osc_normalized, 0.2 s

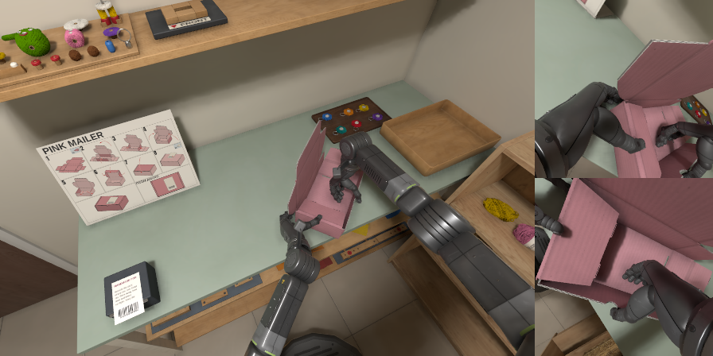R 555 -243 864, -56 -32 -76, 60 47 -65, 67, tips 16 10 124, 20 91 126, 3 92 125, -13 94 121, -28 95 107. L 537 -65 881, 53 -75 -39, -69 -65 31, 84, tips 24 9 122, 19 -83 126, 4 -95 125, -12 -100 122, -28 -82 109. Base. Camera 169 130 1640, 58 -13 -80, -28 -96 -4

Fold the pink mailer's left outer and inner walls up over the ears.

[-0.016, -0.023, 0.100, 0.000, 0.000, 0.000, -0.79, -0.004, -0.031, 0.000, 0.008, 0.038, -0.005, 0.000, 0.017, 0.003, 0.003, 0.012, 0.000, 0.000, 0.000, 0.000, 0.002, -0.002, -0.001, 0.000, 0.000, 0.000, -0.67, 0.000, 0.000, 0.000, 0.000, 0.000, 0.000, 0.000, 0.000, 0.000, 0.000, 0.000, 0.000, 0.000, 0.000, 0.000, 0.000, 0.000, 0.000]
